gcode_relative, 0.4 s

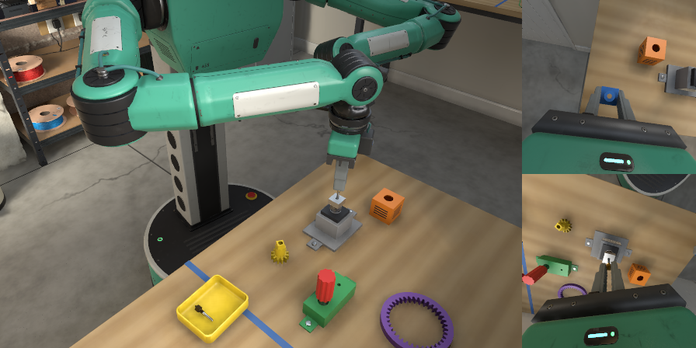R 615 -74 127, 1 0 -100, -59 81 0, 9. L 506 117 77, 49 9 -86, 18 -98 0, 29. Base. Camera 1026 -559 630, -63 47 -62, 59 81 0

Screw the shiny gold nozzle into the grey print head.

T1 G91 G1 X-1.4 Y-0.8 Z-4.3 A0.0 B0.0 C0.0 S6.1
T2 G91 G1 X-0.3 Y0.1 Z0.2 A0.0 B0.0 C0.0 S19.4
